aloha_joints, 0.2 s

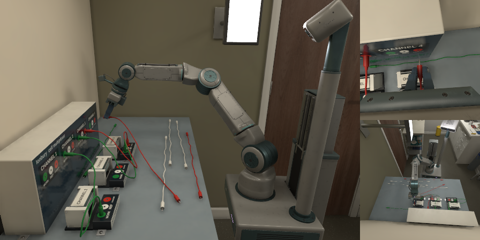R joints 46 43 64 66 -41 65 7, 721 -134 178, 45 2 -89, 6 -100 1, 11. Torso joints 369. Base. Camera 344 945 530, 4 -95 -32, -100 -5 2
[0.804, 0.749, 1.125, 1.147, -0.722, 1.140, 0.116, 0.10, 0.369, 0.000, 0.000, 0.000]

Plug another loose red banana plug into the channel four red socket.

[0.770, 0.793, 1.111, 1.113, -0.737, 1.124, 0.076, 0.00, 0.369, 0.000, 0.000, 0.000]
